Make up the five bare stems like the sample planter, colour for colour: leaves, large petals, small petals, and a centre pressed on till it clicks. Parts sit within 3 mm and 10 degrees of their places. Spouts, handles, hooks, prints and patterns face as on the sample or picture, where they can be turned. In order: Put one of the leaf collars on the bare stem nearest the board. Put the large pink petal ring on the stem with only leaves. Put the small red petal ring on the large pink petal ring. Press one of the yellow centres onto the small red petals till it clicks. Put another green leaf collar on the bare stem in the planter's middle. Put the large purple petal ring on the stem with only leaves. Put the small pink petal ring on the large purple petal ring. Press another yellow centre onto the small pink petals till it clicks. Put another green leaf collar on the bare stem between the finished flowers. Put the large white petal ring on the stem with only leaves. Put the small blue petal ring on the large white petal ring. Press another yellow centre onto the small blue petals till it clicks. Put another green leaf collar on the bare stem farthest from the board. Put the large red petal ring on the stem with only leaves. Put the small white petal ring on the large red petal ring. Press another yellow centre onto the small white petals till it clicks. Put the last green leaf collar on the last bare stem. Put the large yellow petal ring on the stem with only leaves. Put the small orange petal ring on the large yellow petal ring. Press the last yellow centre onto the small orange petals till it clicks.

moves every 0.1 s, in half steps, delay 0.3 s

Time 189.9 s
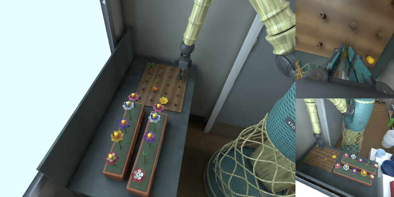C551 R555716475500600500527500596012e578540465

R500488500
R499476497
R496456486
R492440470
R483430448e527444452
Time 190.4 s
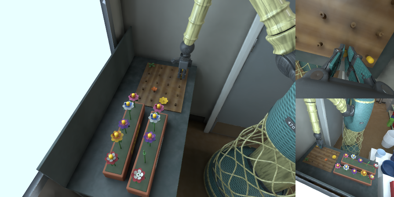C551 R555715475500600500527500596012e579539465

R473428431e523444440
R471432420e519448433
R468438415e516454434
R465442412e514460435
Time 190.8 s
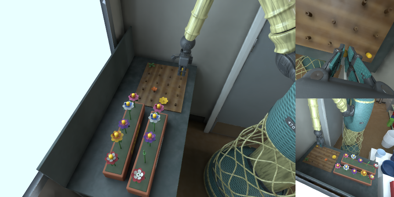C551 R552701467499600500527500596012e585526454

R463446409e514464435
R465450405e511470437
R463452403e511472438
R463456403e508478440
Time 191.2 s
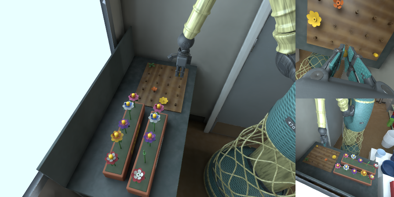C551 R546689450500600501527499596012e588518442

R461458404e508482442
R459460402e506484441
R462464400e505488445
R462466400e503492444
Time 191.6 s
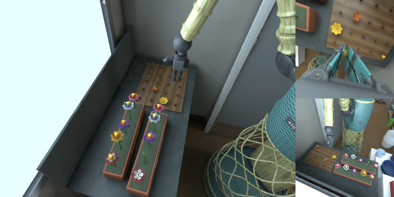C551 R536678427500600501527499596012e590511422

R459468402e500494446
R460470400e496496446
R459472397e494498444
R461474398e494502444
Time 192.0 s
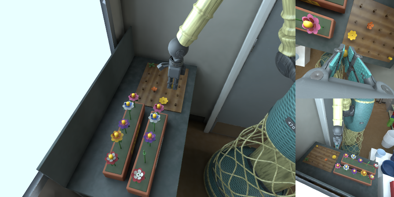C551 R528670405500600501527499596012e590509408

R459476397e493506443
R459478397e490508445
R459482397e488512444
R459484397e485514441
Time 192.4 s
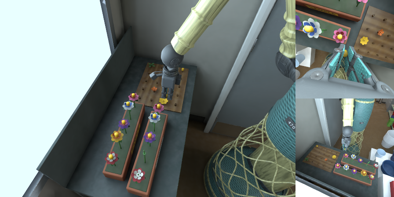C551 R519664383500600501527499596012e589509394

R459486397e484518443
R459490397e482520444
R461494396e480524442
R459496395
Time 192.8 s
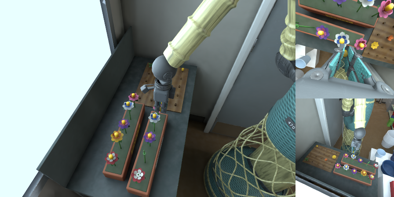C551 R510660360500600501527499596012e586512380

R459500395
R459504397
R461508402
R463514409
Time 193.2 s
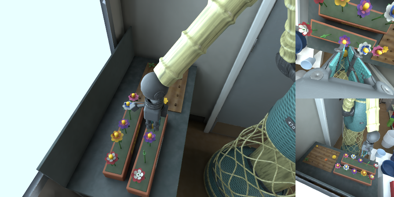C551 R501659337500600501527499596012e581518366

R467518418
R472524428
R478526443
R484530457
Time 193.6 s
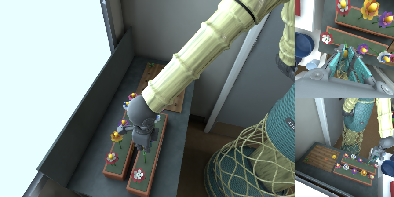C551 R493661319500600501527499596012e577525356

R489532469
R493530481
R496522492
R499512497
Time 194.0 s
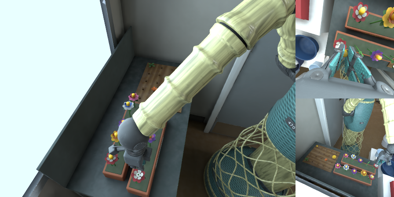C551 R488667305500600501527499596012e572533348

R500502500
hold
hold
hold
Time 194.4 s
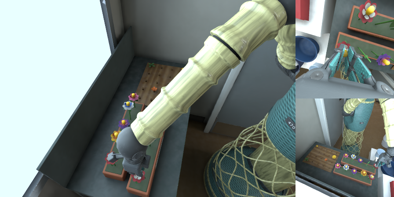C551 R487672303500600500527500596012e570537345

hold
hold
hold
R502500501
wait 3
R501502498
R503506497
R503510497
R503512497
R503514497
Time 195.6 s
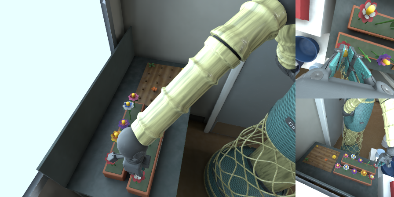C551 R487672303500600500527500596012e570537345

R503516497
R501518498
R500520500
R500520500e487510507
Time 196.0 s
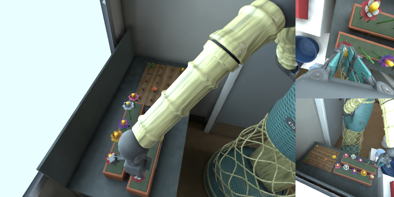C551 R488675302500600500527500596012e570538344

R500520500e483510514
R500520500e483510514
R502520501e484510512
R502522501
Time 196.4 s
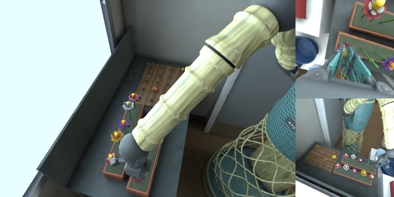C551 R488679302500600500527500596012e568540344

R502526501
hold
hold
R502516501
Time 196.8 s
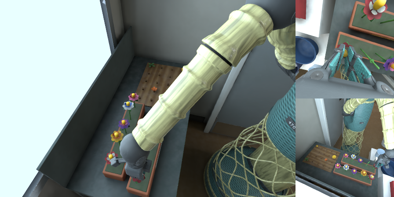C551 R488680302499600500527500596012e565541347

R502506501
R502502501
R502498501
hold
hold
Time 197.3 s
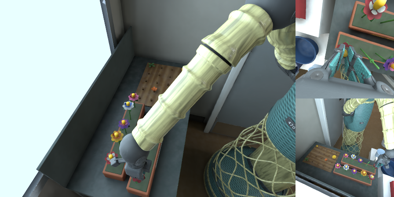C551 R488680302500600500527500596012e566541347

R502496501500500500515
hold
hold
hold
hold
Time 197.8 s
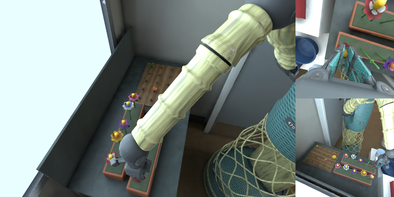C551 R488679302500600500527500596024e566541347

hold
R499486502
R501468504
R503448518500502500500
R503438537500506500527
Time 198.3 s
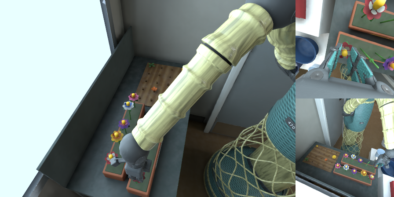C551 R488679302500600500527500596027e566540347

R506444563500508500500
R507456586500510500500
R506470600500512500500
R506482609501514498500
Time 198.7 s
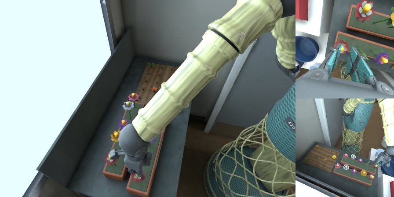C551 R488668308499600500530500595037e571531354

R507494611501514498500
R507500611500516500500e504476560
R507504611502516501500e502480559
R509506612503516499500e502486555
